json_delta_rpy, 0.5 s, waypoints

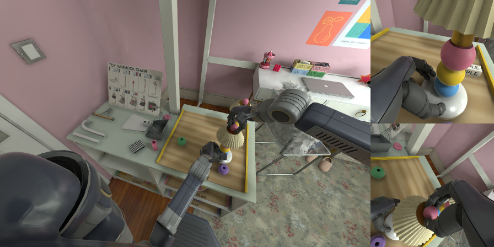R 489 -53 255, 0 0 -100, 82 57 0, 19, tips 12 30 124, 25 62 126, 5 65 125, -10 43 55, -22 42 51. L 477 -30 44, 39 -57 -73, -87 -49 -8, 58, tips 16 -11 124, 24 -83 125, 6 -84 125, -10 -40 66, -21 -40 59. Base. Camera 91 37 676, 63 20 -75, 31 -95 1

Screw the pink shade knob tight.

{"right": {"position": {"x": 0.7, "y": -1.4, "z": -0.6}, "rotation": {"roll": 0.0, "pitch": -0.1, "yaw": 0.0}, "grip": 0.04, "thumb": {"thumb_x": 12.6, "thumb_y": 27.0, "thumb_z": -10.1}, "index": {"index_x": -3.8, "index_y": -15.3, "index_z": -5.3}, "middle": {"middle_x": 0.1, "middle_y": -14.2, "middle_z": -6.0}, "ring": {"ring_x": -0.1, "ring_y": 0.3, "ring_z": -0.2}, "little": {"little_x": 0.6, "little_y": -0.5, "little_z": 0.5}}, "left": {"position": {"x": -0.3, "y": 1.9, "z": -11.5}, "rotation": {"roll": 1.0, "pitch": 0.7, "yaw": 0.2}, "grip": 0.64, "thumb": {"thumb_x": -12.0, "thumb_y": 3.2, "thumb_z": -1.0}, "index": {"index_x": -0.2, "index_y": 0.6, "index_z": 0.0}, "middle": {"middle_x": -1.7, "middle_y": 0.2, "middle_z": 0.4}, "ring": {"ring_x": -0.1, "ring_y": -0.1, "ring_z": -0.1}, "little": {"little_x": 0.2, "little_y": 0.0, "little_z": 0.2}}}
